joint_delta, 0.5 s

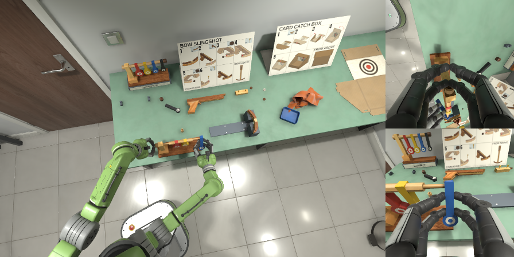R joints 80 -27 46 68 85 -77 34, 351 -576 961, 86 -26 -43, -31 -95 -5, 10, tips 18 -13 146, 18 13 147, -18 13 146, -18 -13 146. L joints -53 29 34 36 32 -93 -119, 455 -330 1000, 16 -32 -93, 92 -30 26, 0, tips 19 6 146, 18 -7 146, -18 -8 146, -18 5 146. Torso joints 832. Base. Camera 165 -417 2052, 25 -14 -96, -47 -88 0

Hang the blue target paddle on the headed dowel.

R484465506529492517501490t500519491i500473487m500476487r500525488 L498506496496498503500500t500498499i500503498m500503499r500496499 B500500500
